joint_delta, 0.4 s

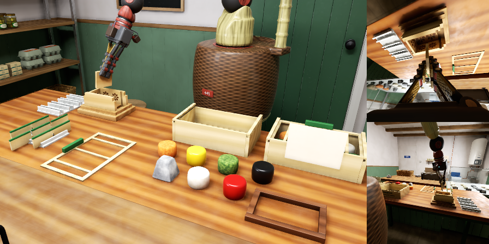R joints 24 -18 78 80 34 13 -58, 568 -203 171, 48 -8 -87, -2 99 -10, 7. Torso joints 352. Base. Camera 1177 797 472, -66 -63 -41, -69 72 0

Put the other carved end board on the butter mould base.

R515397597486606568271493 B500500500
